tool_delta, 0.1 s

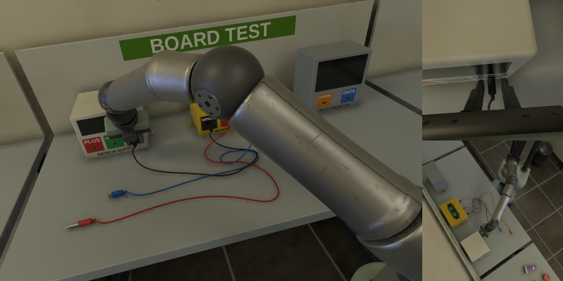R -268 468 707, -11 87 49, 97 0 23, 28. Base. Camera 1377, -5 57 82, 100 8 0

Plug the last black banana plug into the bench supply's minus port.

R500500500500501500500 B500500500
